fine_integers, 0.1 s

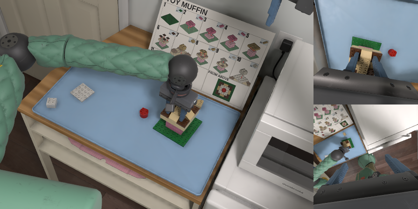R 519 -429 581, 0 0 -100, -48 -88 0, 110. L 607 -206 111, 0 0 -100, 42 91 0, 41. Camera -105 -216 1079, 60 6 -79, 17 -98 5
51916,-42910,58087,-30435,7696,27,11000,60672,-20578,11150,-6834,-30641,38,4055

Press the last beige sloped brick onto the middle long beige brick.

51921,-42904,58079,-30437,7691,25,11000,60663,-20569,11183,-6801,-30651,39,4554
